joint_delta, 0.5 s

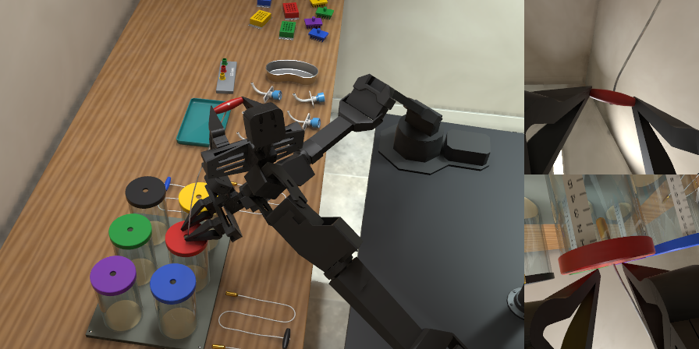R joints 54 48 52 -52 24 58, 547 81 181, 77 50 -40, -55 83 -1, 28. L joints 27 -12 75 59 30 -49, 416 186 630, 59 -79 15, 80 59 -4, 49. Camera 215 918 1241, 14 -69 -71, -98 -21 1

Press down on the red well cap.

R501500500498500501501 L502500500509496488490
